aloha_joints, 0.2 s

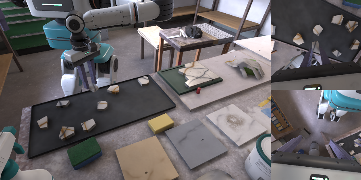R joints 132 50 -98 121 -54 97 -109, 322 -189 291, 0 0 -100, 0 100 0, 128. L joints 93 58 -97 127 -92 85 134, 359 222 79, 1 0 -100, 90 -43 1, 32. Torso joints 308. Camera 870 540 508, -75 -17 -64, -21 98 -2
[1.616, 1.019, -1.693, 2.223, -1.614, 1.483, 2.332, 0.25, 2.306, 0.866, -1.708, 2.106, -0.945, 1.697, -1.895, 1.00, 0.308]

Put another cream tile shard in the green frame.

[1.614, 1.276, -1.694, 2.342, -1.625, 1.503, 1.904, 0.21, 2.307, 0.866, -1.708, 2.106, -0.945, 1.698, -1.894, 1.00, 0.308]
